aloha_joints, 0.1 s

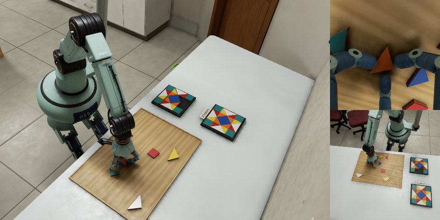R joints 9 25 107 3 38 -110, 444 -76 18, -1 0 -100, -15 99 0, 29, tips 0 -22 132, 20 11 132, -19 11 132. Torso joints 175. Base. Camera 987 -475 1036, -45 53 -72, 70 71 8
[0.159, 0.437, 1.867, 0.044, 0.655, -1.914, 0.20, 0.000, -0.022, 0.132, 0.020, 0.011, 0.132, -0.019, 0.011, 0.132, 0.175, 0.000, 0.000, 0.000]

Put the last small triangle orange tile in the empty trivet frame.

[0.159, 0.448, 1.868, 0.044, 0.641, -1.914, 0.18, 0.000, -0.022, 0.132, 0.019, 0.011, 0.132, -0.018, 0.011, 0.132, 0.175, 0.000, 0.000, 0.000]
